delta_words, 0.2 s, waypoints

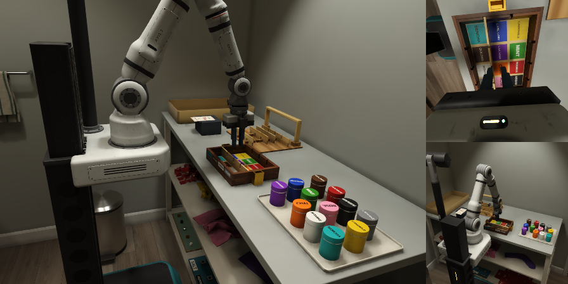R 111 393 1024, 4 100 1, 93 -4 37, 18. Base. Camera 497, 1 36 93, 100 -4 0

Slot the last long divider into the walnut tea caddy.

R right 32 up 18 away 42 tipright 1 open 3 B500500500
